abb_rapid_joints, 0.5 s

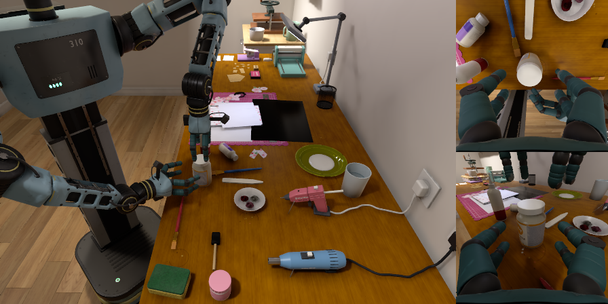R joints 64 8 -127 77 61 30 94, 351 178 76, 1 98 -22, 100 -1 0, 79, tips 19 -48 131, 19 48 131, -19 47 131, -19 -48 131. L joints -47 132 21 129 93 -47 -162, 358 245 157, 0 -1 -100, 70 -71 1, 79, tips 18 48 131, 19 -48 131, -19 -47 132, -19 47 131. Torso joints 744. Camera 949 -197 711, -57 54 -61, 69 72 -1
T_ROB_R: MoveAbsJ [63.9,8.4,-126.8,77.2,60.9,29.8,94.3], vmax, fine, tool0;
T_ROB_R: g_MoveTo 79.1;
T_ROB_R: Set_thumb [19.0,-47.6,131.0];
T_ROB_R: Set_index [18.6,47.7,130.8];
T_ROB_R: Set_middle [-18.6,47.5,130.9];
T_ROB_R: Set_ring [-18.6,-47.6,131.2];
T_ROB_L: MoveAbsJ [-47.2,132.0,21.2,129.3,92.7,-47.1,-162.1], vmax, fine, tool0;
T_ROB_L: g_MoveTo 78.9;
T_ROB_L: Set_thumb [18.2,47.6,131.2];
T_ROB_L: Set_index [18.6,-47.5,131.4];
T_ROB_L: Set_middle [-18.6,-47.2,131.5];
T_ROB_L: Set_ring [-18.6,47.2,131.4];
Set_torso [744.0];

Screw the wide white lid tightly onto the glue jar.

T_ROB_R: MoveAbsJ [70.3,19.3,-127.5,90.7,59.7,29.0,93.6], vmax, fine, tool0;
T_ROB_R: g_MoveTo 79.6;
T_ROB_R: Set_thumb [19.0,-47.8,131.0];
T_ROB_R: Set_index [18.6,48.1,130.8];
T_ROB_R: Set_middle [-18.6,47.9,130.9];
T_ROB_R: Set_ring [-18.6,-47.9,131.2];
T_ROB_L: MoveAbsJ [-40.7,130.7,24.6,126.9,103.2,-54.4,-158.1], vmax, fine, tool0;
T_ROB_L: g_MoveTo 79.5;
T_ROB_L: Set_thumb [18.3,48.0,131.2];
T_ROB_L: Set_index [18.6,-48.2,131.8];
T_ROB_L: Set_middle [-18.6,-47.9,131.5];
T_ROB_L: Set_ring [-18.6,48.1,131.3];
